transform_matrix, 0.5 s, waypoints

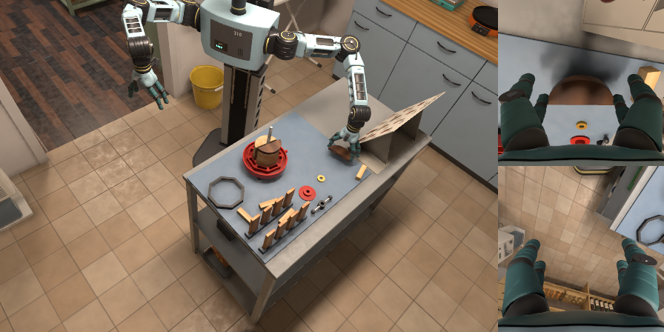R 553 -133 342, 0 0 -100, 0 100 0, 112, tips 19 -66 131, 19 66 131, -19 66 131, -19 -66 131. L 188 624 66, 7 -2 -100, 27 96 0, 112, tips 19 72 127, 19 -72 128, -19 -60 132, -19 60 132. Base. Camera 1355 536 1285, -58 -17 -80, -40 91 9
right matrix: -1.000 0.001 0.000 0.553 0.001 1.000 -0.001 -0.133 0.000 -0.001 -1.000 0.342; gripper: 0.112; thumb: 0.019 -0.066 0.131; index: 0.019 0.066 0.131; middle: -0.019 0.066 0.131; ring: -0.019 -0.066 0.131
left matrix: -0.961 0.268 0.069 0.188 0.267 0.963 -0.018 0.624 -0.071 0.002 -0.997 0.066; gripper: 0.112; thumb: 0.019 0.072 0.127; index: 0.019 -0.072 0.128; middle: -0.019 -0.060 0.132; ring: -0.019 0.060 0.132
base: 0.000 0.000 0.000

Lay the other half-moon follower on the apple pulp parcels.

right matrix: -1.000 0.001 0.001 0.554 0.001 1.000 0.001 -0.133 -0.001 0.001 -1.000 0.341
left matrix: -0.961 0.268 0.068 0.188 0.267 0.963 -0.020 0.624 -0.071 -0.001 -0.997 0.069; thumb: 0.019 0.073 0.128; middle: -0.019 -0.043 0.135; ring: -0.019 0.043 0.135
base: 0.000 0.000 -0.001
